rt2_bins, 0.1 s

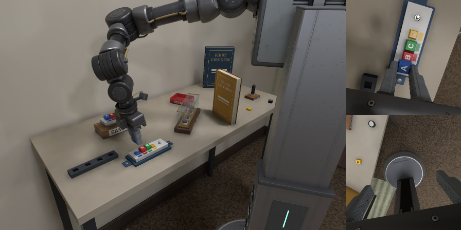R 379 -78 283, 0 0 -100, 0 -100 0, 110. L -144 530 80, 15 -10 -98, -52 -85 1, 21. Camera -782 213 541, 85 24 -46, 28 -96 0

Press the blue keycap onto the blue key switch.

0 128 128 128 128 128 128 0 127 128 122 127 128 127 255
